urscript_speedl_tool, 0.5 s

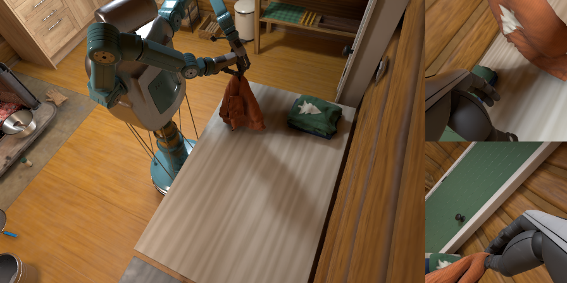R 15 771 825, 48 86 16, 82 -50 28, 0, tips 15 38 125, 22 51 126, 6 52 126. L 24 999 1121, 0 100 0, -63 0 77, 60, tips 15 -9 124, 21 -84 125, 4 -85 125. Base. Camera 1223, -9 83 55, 99 11 0

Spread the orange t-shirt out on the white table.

speedl(in_tool([0.001, 0.041, -0.073, 0.00, -0.01, 0.02]), a=5) # right
rq_move(255) # right
set_thumb([0.000, 0.000, 0.000]) # right
set_index([0.000, 0.000, 0.000]) # right
set_middle([0.000, 0.000, 0.000]) # right
speedl(in_tool([0.000, 0.000, -0.082, 0.00, 0.00, 0.00]), a=5) # left
rq_move(97) # left
set_thumb([0.000, 0.000, 0.000]) # left
set_index([0.000, 0.000, 0.000]) # left
set_middle([0.000, 0.000, 0.000]) # left
set_base([0.000, 0.000, 0.000])
